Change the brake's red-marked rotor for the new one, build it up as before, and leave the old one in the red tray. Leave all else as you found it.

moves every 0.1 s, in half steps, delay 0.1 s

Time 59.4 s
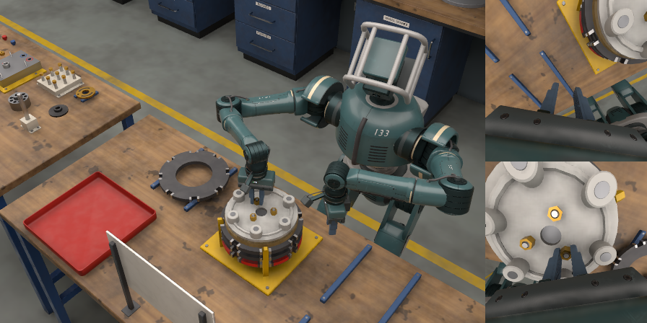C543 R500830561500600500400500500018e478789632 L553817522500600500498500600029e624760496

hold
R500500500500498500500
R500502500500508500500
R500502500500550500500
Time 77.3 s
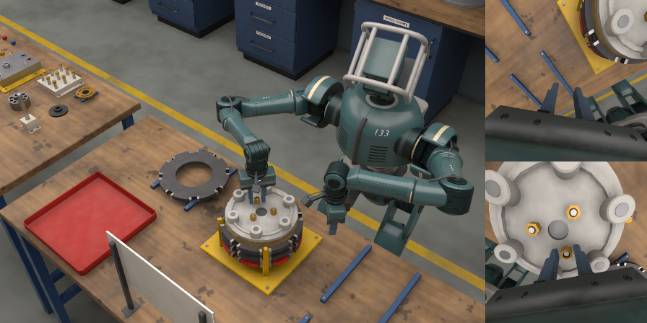C543 R500829561500600500400500497029e478788632 L553817522500600500497500600029e624761496

R500500500500614500500
R500500500500618500500
R500500500500618500500
R500500500500618500500
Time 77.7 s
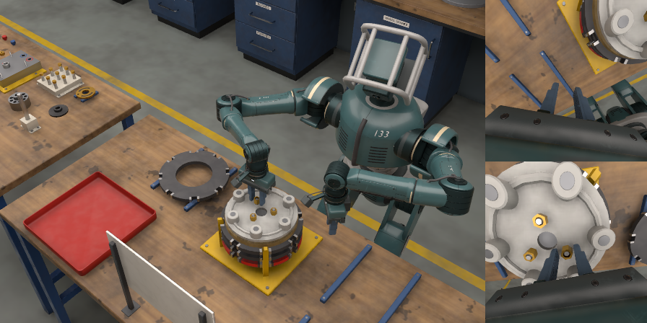C543 R500829561500600500426500567029e478788632 L553817522500600500498500600029e624761496

R500500500500618502500
R500500502500618502500e500488502
R500500500500618500500
R500500500500618500500
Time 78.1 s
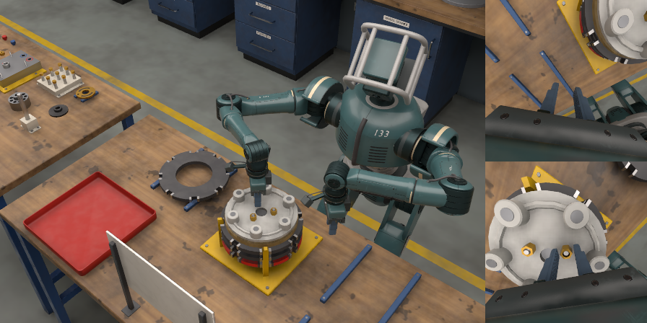C543 R500828561500600500517500599029e478786632 L553817522500600500498500600029e624760496

R500502500500618500500
R500500500500618500500
R500500500500618500500
R500500500500618502500
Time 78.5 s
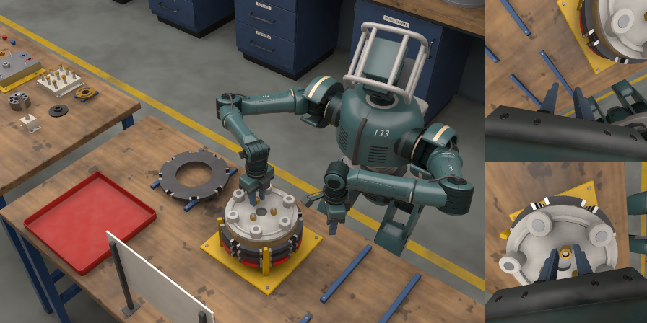C543 R500829561500600500587499549029e478786632 L553817522500600500498500600029e624760496

R500500500500620502500e500490502 L500500500
R500498500500618500500
R500498500500618500500
R500500500500618500500
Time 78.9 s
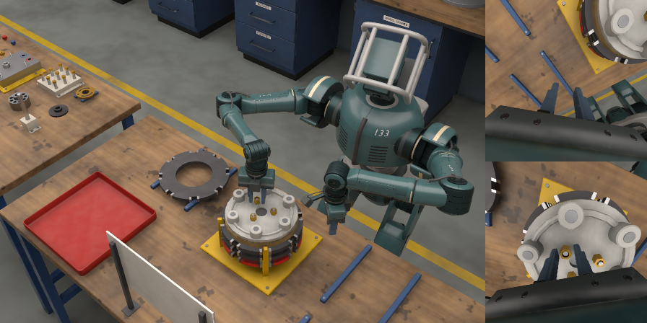C543 R500829561500600500592500462029e478785632 L553817522500600500498500600029e624760496

R500500500500618500500
R500500500500618500500e500488504
R500500500500618500500
R500500500502618502500
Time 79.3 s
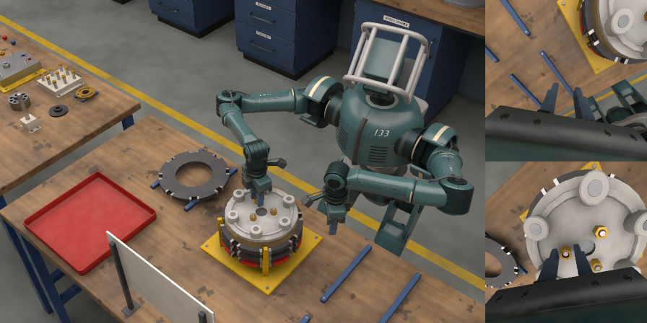C543 R500829561500600500539500408029e478784633 L553817522500600500498500600029e624760496

R500500500502618500500
R500500500500610500471
R500500500500568500500
R500500500500524500500
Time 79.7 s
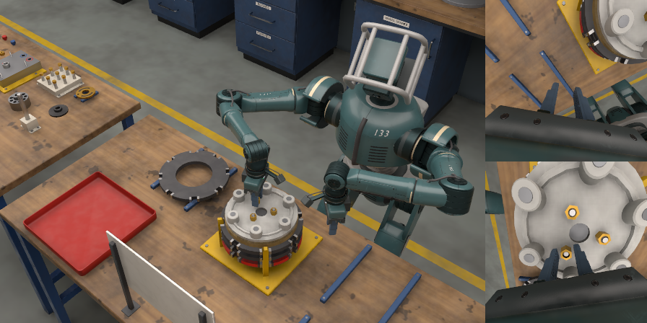C543 R500829561500600500456500410021e478783633 L553817522500600500498500600029e624760496

hold
hold
hold
R500500500500450500500
R500500500500400500500
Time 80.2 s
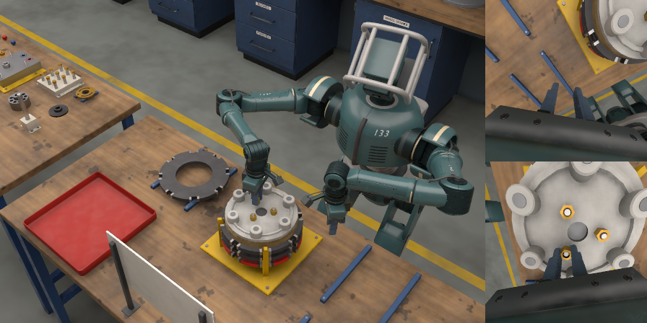C543 R500829561500600500455500411018e478783633 L553817522500600500498500600029e624760496

R500500500500384500500
R500500500500384500500
R500500500500384500500e500500500
R500500498500382500500
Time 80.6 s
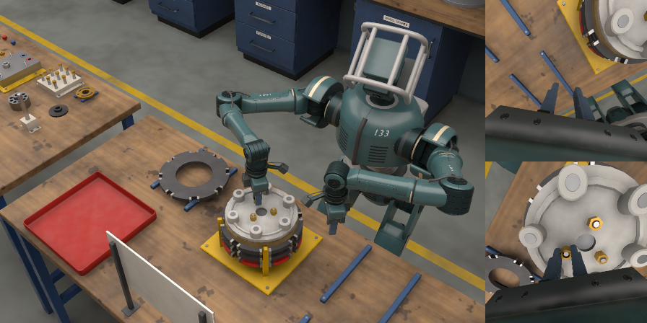C543 R500829561500600500533500406018e478784633 L553817522500600500498500600029e624760496

R500500498500382500500
R500500498500382498500
R500500498500382498500
R500500498500384500500
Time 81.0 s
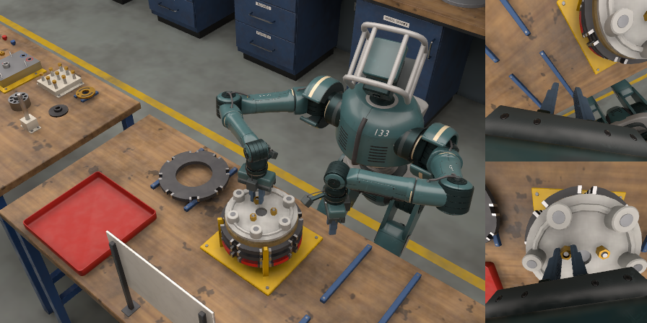C543 R500828562500600500597500477018e478786632 L553817522500600500498500600029e624760496

R502500498498384500500e500496502
R502500498500382498500
R502500498500382498500
R502500498500382498500
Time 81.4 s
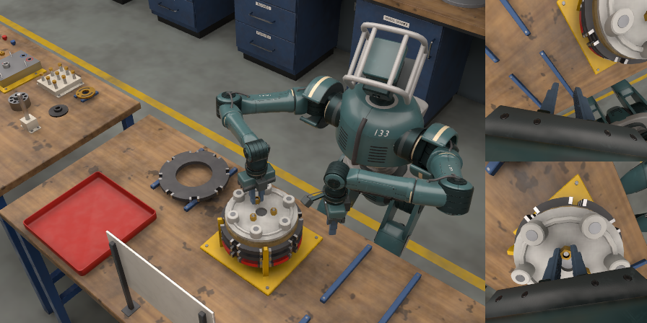C543 R499828561500600500586500552018e478785632 L553817522500600500498500600029e624761496

R502500498500382498500
R502500498500382498500
R504500498500384498500
R504500500500384498500
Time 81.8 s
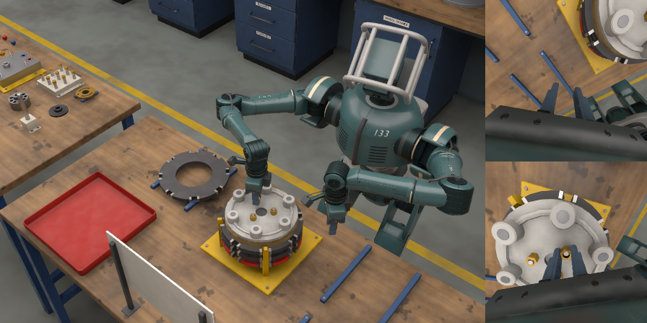C543 R499828561499600500503500600018e478787632 L553817522500600500498500600029e624761496

R504500500500382498500e500496502
R504500500502382498500
R502500500502382498500
R502500500502390498500
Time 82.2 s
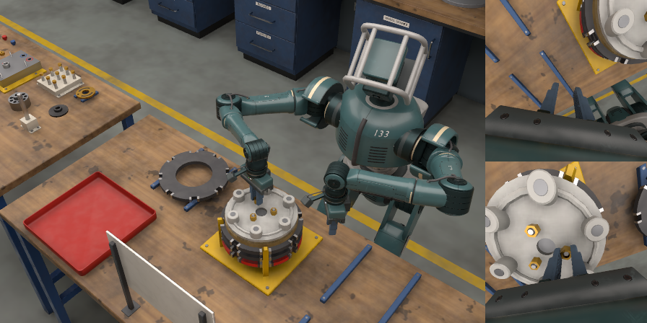C543 R499828561500600500424500565018e478787632 L553817522500600500498500600029e624761496

R502494500500432500500
R502490502500476500500
R502490502
hold
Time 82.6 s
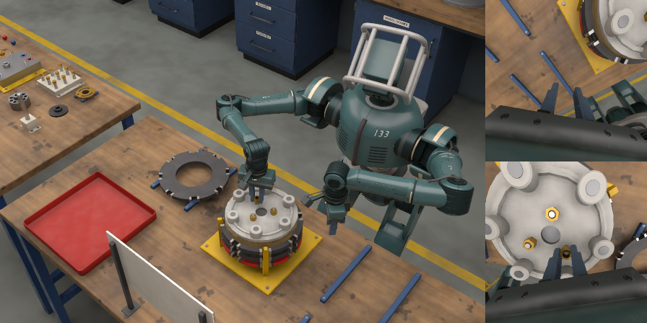C543 R500827561500600500404500529018e478787632 L553817522500600500498500600029e624761496

hold
hold
R500478500 L485500513500504500500
R498460502500506500500 L465502526500506500500e459490514
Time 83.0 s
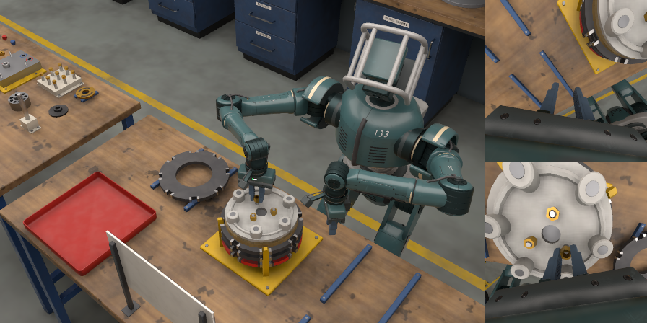C543 R500826561500600500404500529018e478787632 L553817522500600500498500600029e624761496

R483460511500528500500 L444502541500508500500
R463470520500552500500e500466528 L429502550498512500500
R444484531500578500500e498472544 L421504556498514500500
R434494538500594500500e497492552 L419504556500512500500
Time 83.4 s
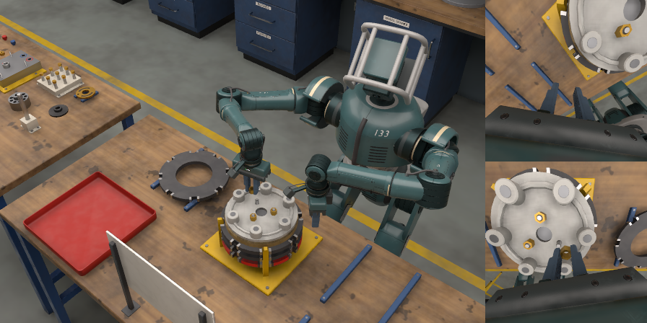C543 R492818565500600500421500562018e478781637 L537818533500600500507500600029e606760504

R430500540500602500500e499498548 L421504556500512500500
R428500540500604500500 L421504556500512502500
R428500542500604502500 L425504554500512502500
R428498540500604502500 L433508550500512502500
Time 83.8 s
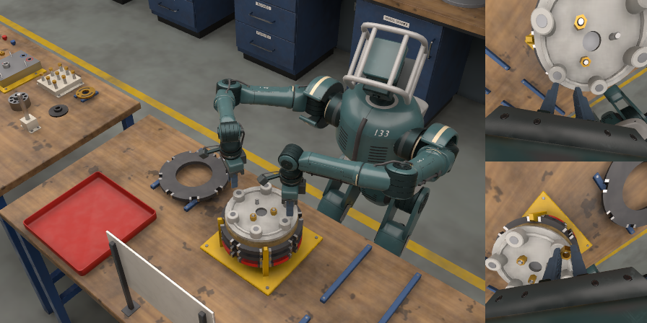C543 R477818574500600500488500599018e478781647 L520819546501600500516500599029e589762515

R430498540500602500500 L450528537500508502500
R434500538500598500500 L469548522500504502500
R447500529502578502500 L484552509
R463500520502556502500 L496544502500502500471
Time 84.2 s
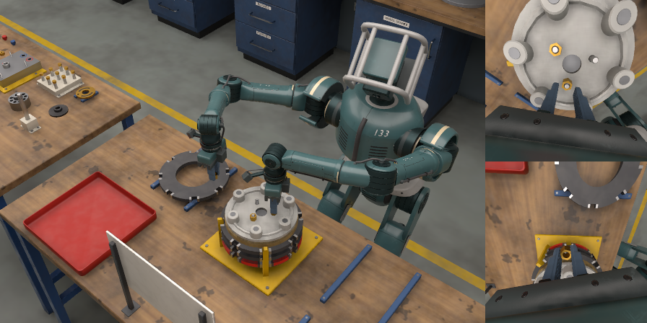C543 R462818582500600500556500583018e478782653 L512827551500600500520500598029e581768521

R481500511500530500500 L500524500
R494500504
hold
hold
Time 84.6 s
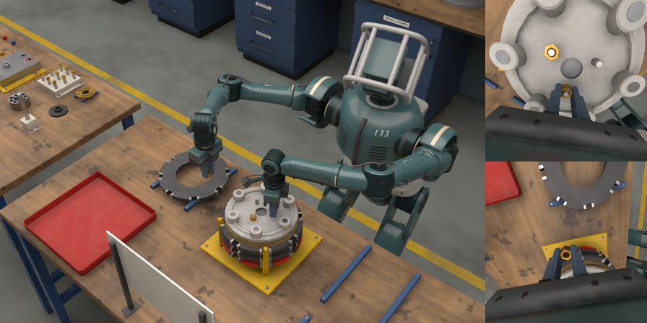C543 R460818583500600500566500575018e478782654 L512831552500600500521500598018e581769521

hold
R500506500500522500500 L500500500498450502500e502486504
R500514500500550500500 L500500500498400502500
R500524500500576500500e500502504 L500500500498384502500
R500530500500594502500e500502504 L500500500498382502500
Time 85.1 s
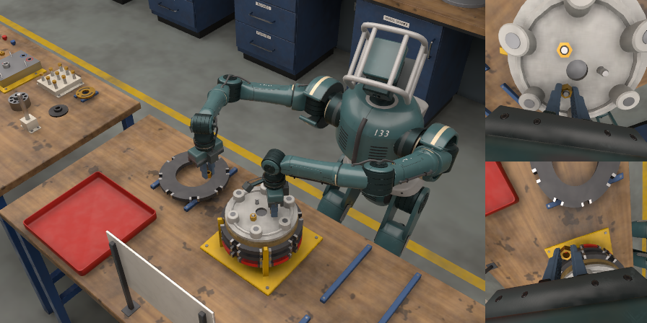C543 R460820583500600500583500556018e478782654 L512831552500600500473500596018e581767522

R500532500500602502500e500506506 L500498500498382502500
R500534500500604500500e500508504 L500498498498382502500e503474512
R500532500500606500500 L500498498498382502500
R500532500500606500500 L500498498498382502500
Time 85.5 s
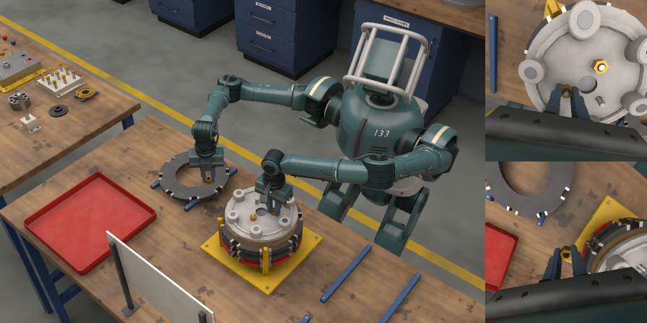C543 R460827583500600500598500482018e478784655 L512831552501600501408500539018e581762524

R500534500500606500500 L500498498498382502500
R502532500500606502500 L500498498498382502500e501470520
R502532500500606502500 L500498498498382502500
R500532500500606500500 L500496498496382502500
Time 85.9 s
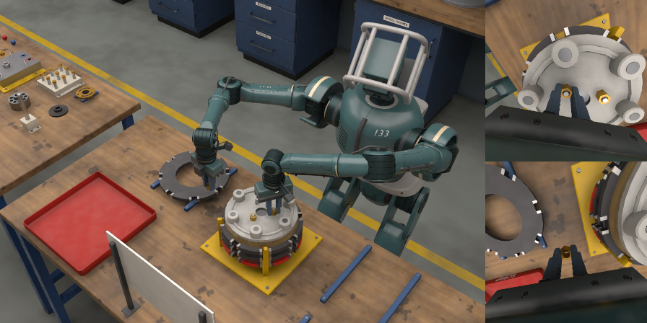C543 R460835583500600500555500416018e478787656 L512831552501600501412501453018e581757528

R498534500500608500500e500504500 L500496498496382502500
R500534502500606500500 L498496498498382502500
R500540500500604502500 L500496498498382502500e501486512
R500554500500596502500 L500496498498382502500e502494504
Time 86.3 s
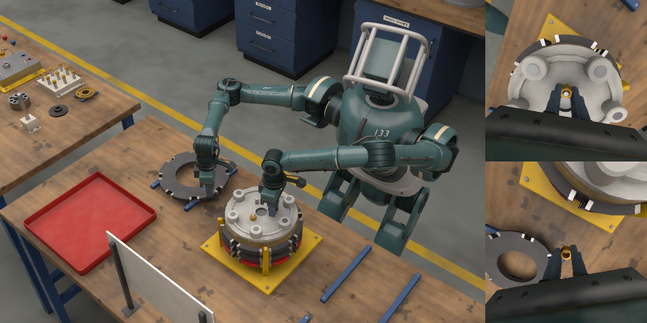C543 R460842583500600500478500403018e478788656 L512831552501600501482501402018e581754531

R500576500500564500500 L500496498498382502500e502494504
R502594502500530500500 L500496498498382502500e502496502
R500592502 L500496498498382502500e502496500
R500580500 L500496498496382502500e502494502
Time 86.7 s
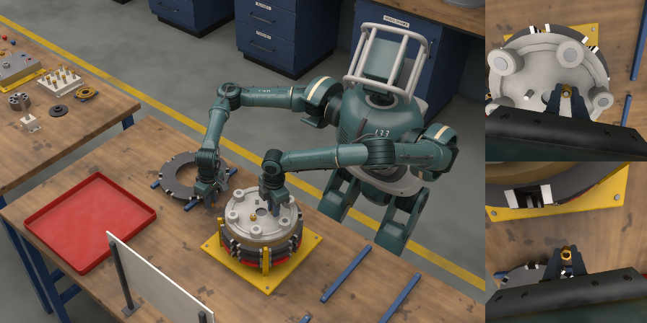C543 R460860583500600501441501419018e478794655 L512831552501600501565500424018e581753531

R500558500 L500496498496382502500e500496502
R502536500 L500496498498382502500e502496502
R500516500 L500496498498382502500e502496504
R500506500500500500526 L500496498498390502511
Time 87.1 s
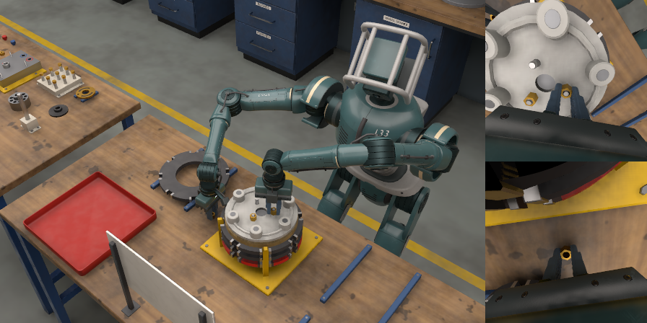C543 R460871583500600500441500419018e478797654 L512831552501600501600499504018e581753532

L500496498498430502500
hold
R500498500
L500502500500500500500
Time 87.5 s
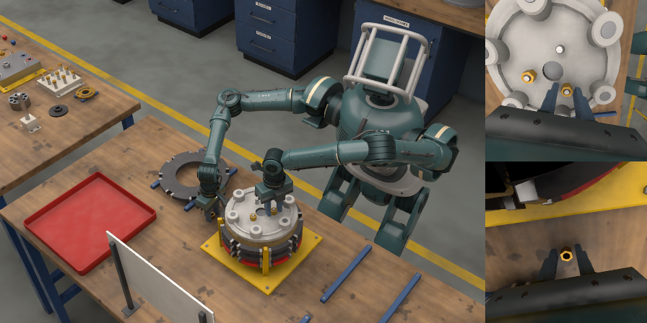C543 R460872583500600500441500419042e478797654 L512830551500600500590500544029e581751533

hold
R500494500 L500500502500508500500e500508492
R500476500 L500500502500550498500e499526474
R500452500 L500502500500594498500
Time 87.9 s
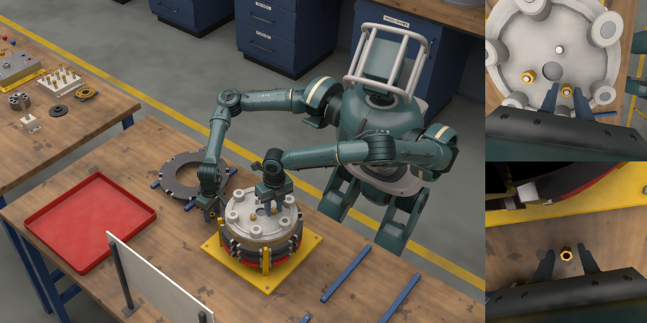C543 R460871583500600500441500419044e478797654 L512830551500600500591500542029e581752532

R500424498 L500502498500614498500
R500402500 L500500500500618498500
R502394504500496500500 L500500502500618498500
R505396512500490500485 L500502500500618498500
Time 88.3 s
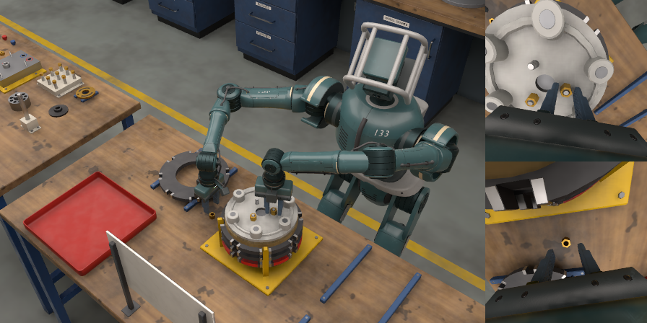C543 R460856583500600500441500419044e478792656 L512830551500600500594500465029e581758527

R509398526500480498500 L500502500500618498500
R516402537500468498500 L500500500500618498500
R519408547500460500500e512472541 L500500502500618498500
R519416549502460500500 L502500500500618498500
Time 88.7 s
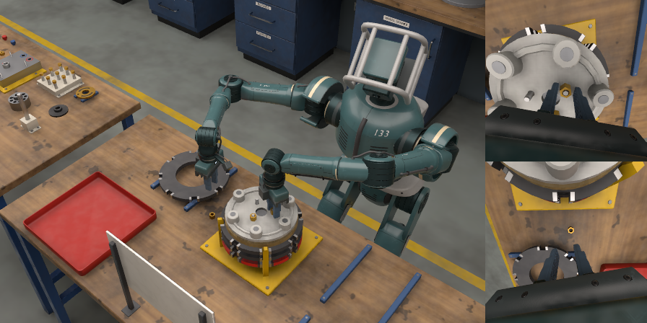C543 R463830590500600500458499409029e480785664 L512830551500600499520499402029e581764523

R516432541502466498500 L502500500502618498500
R512454529500476498500 L500500500502616498500
R505476514500488500500 L498502500500618498500
R502492504 L500502500500618498500
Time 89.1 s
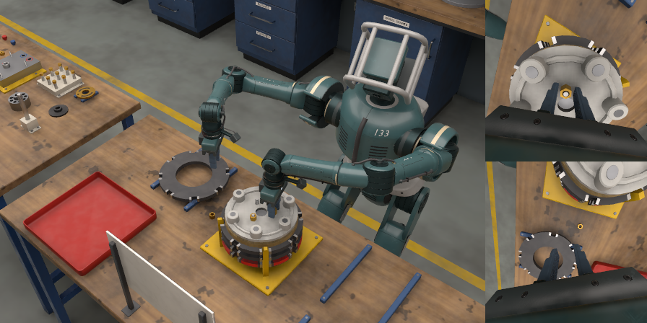C543 R466818598500600500478500402029e482783669 L512830551500600500446500416029e581768521

L500502500500618498500
L500500500502618498500e502510496
L500500502502618498500
L500500502500618498500
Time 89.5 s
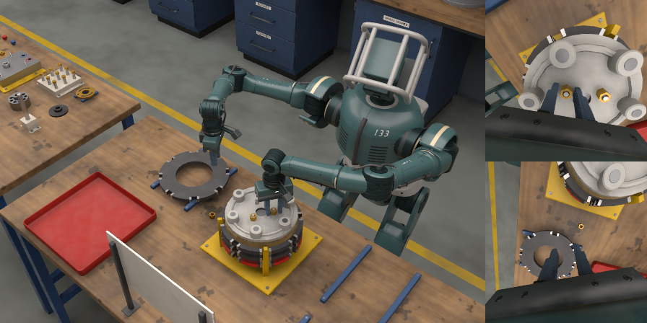C543 R466817598500600500480500402029e482783669 L512830551500600500400500502029e580772520

L500500500500618498500
L500500500500618498500
L500500500502618498500
L500500500502618498500
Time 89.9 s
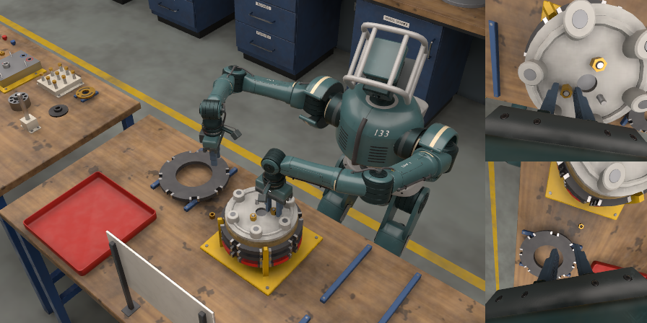C543 R466817598500600500479500402029e482783669 L512830552500600500430500572029e580774520

L500500500500618500500
L500502500500610500471
L500500500500568498500
hold
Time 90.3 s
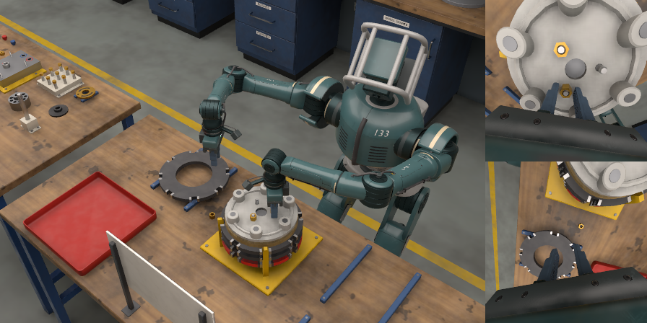C543 R466817598500600500479500402029e482783669 L512830552500600500510500599025e580777519

L500500500500504500500
hold
hold
L500500500500450502500
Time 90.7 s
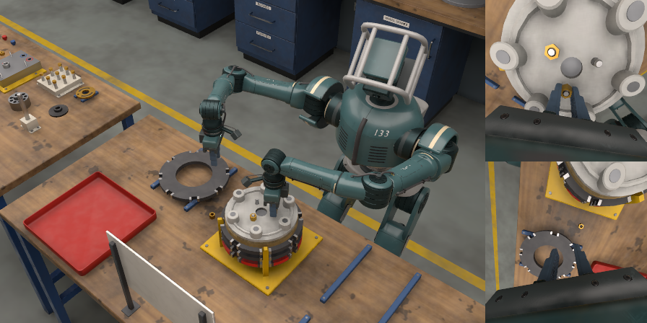C543 R466817598500600500479500402029e482783669 L512830551500600500521500598018e580777519

L500500500500400502500e502484502
L500500500498382502500
L500500500498382502500
L500500500498382502500
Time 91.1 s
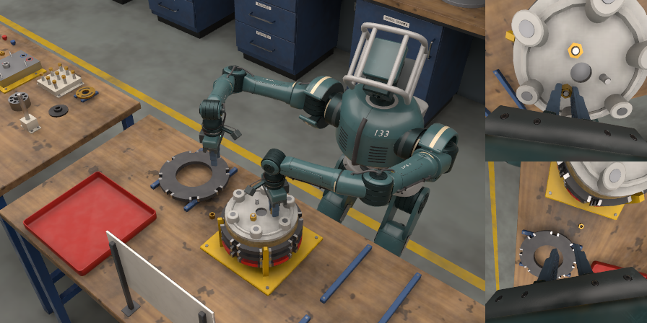C543 R466817598500600500479500402029e482783669 L512830552501600501452500588018e580774520

L500498500498382502500
L500498498498382502500
L500498498498382502500
L500498498496382502500
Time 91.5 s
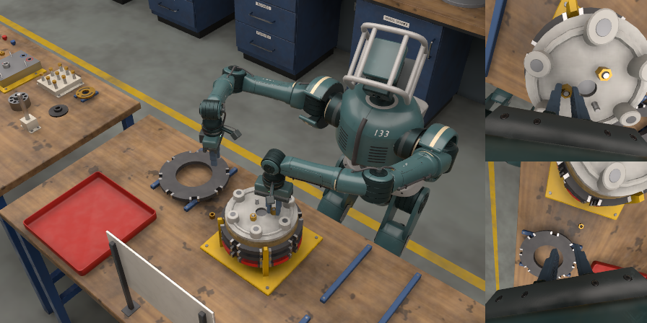C543 R466817598500600500479500402029e482783669 L512830552500600501402500518018e580772520

R500500500 L500498498496382502500e502478506
L500498498498382502500
L502498498498382502500
L502498498498382502500
